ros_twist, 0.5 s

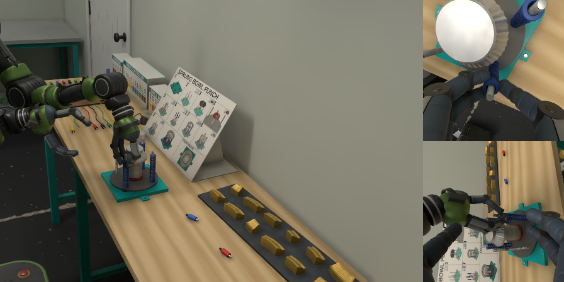R 322 -262 197, 74 -57 -35, -47 -7 -88, 80, tips 0 -49 145, 12 48 146, -12 48 146. L 448 -307 119, 2 6 -100, 35 -94 -5, 9, tips 0 14 145, 12 -13 146, -12 -12 145. Base. Camera 63 -1428 783, 47 77 -44, 87 -48 9

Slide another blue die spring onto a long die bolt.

right_twist: {linear: {x: 0.000, y: 0.000, z: 0.000}, angular: {x: 0.00, y: 0.00, z: 0.00}}
right_gripper: {position: 0.080}
right_thumb: {thumb_x: 0.000, thumb_y: 0.000, thumb_z: 0.000}
right_index: {index_x: 0.000, index_y: 0.000, index_z: 0.000}
right_middle: {middle_x: 0.000, middle_y: 0.000, middle_z: 0.000}
left_twist: {linear: {x: 0.000, y: 0.000, z: 0.000}, angular: {x: 0.00, y: 0.00, z: 0.00}}
left_gripper: {position: 0.020}
left_thumb: {thumb_x: 0.000, thumb_y: 0.033, thumb_z: 0.008}
left_index: {index_x: 0.000, index_y: -0.033, index_z: 0.007}
left_middle: {middle_x: 0.000, middle_y: -0.027, middle_z: 0.005}
cmd_vel: {linear: {x: 0.000, y: 0.000}, angular: {z: 0.000}}
